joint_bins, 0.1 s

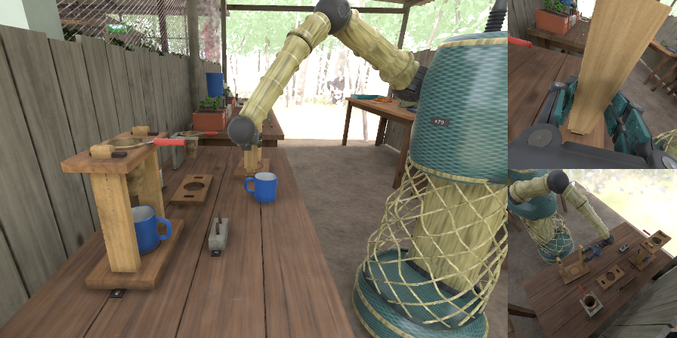R joints 118 1 6 79 127 96 151, 764 -358 928, -49 -79 -37, -85 53 0, 53. Torso joints 599. Base. Camera 1170 537 1187, -40 -84 -36, -91 42 2

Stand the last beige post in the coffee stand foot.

126 128 128 127 128 127 129 99 128 128 128 128
